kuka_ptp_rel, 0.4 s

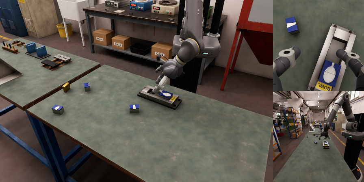R joints 13 25 12 125 138 -57 63, 480 -171 127, -4 -55 -83, -100 7 0, 75, tips 0 -50 176, 30 119 162, 0 48 178, -30 120 161. Torso joints 804. Camera 1383 -95 708, -81 -17 -56, -19 98 -2

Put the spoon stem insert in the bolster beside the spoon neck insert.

PTP_REL {A1 8.83, A2 -4.27, A3 -1.15, A4 6.01, A5 -30.89, A6 22.66, A7 -18.60}
GRIP(76.4)
SET_index({index_x 0.0, index_y 1.6, index_z -1.5})
SET_ring({ring_x 0.0, ring_y 1.1, ring_z -1.0})
